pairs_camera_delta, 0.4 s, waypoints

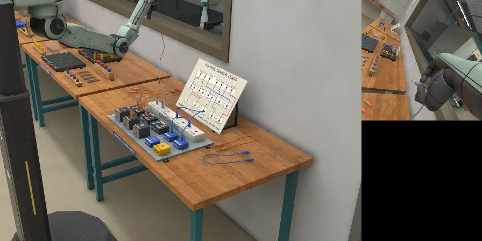R -178 -580 2504, -1 70 71, -7 -71 70, 0, tips 23 42 129, 25 66 131, 8 54 76, -13 52 67. Base. Camera 1078, 1 -90 -44

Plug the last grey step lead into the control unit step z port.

position x=+0 y=+0 z=+0 thumb thumb_x=+0 thumb_y=+5 thumb_z=-2 index index_x=+1 index_y=-6 index_z=-3 middle middle_x=+0 middle_y=+0 middle_z=+1 ring ring_x=+0 ring_y=+0 ring_z=+0 | base forward=+0 left=+0 turn_left=+0.0
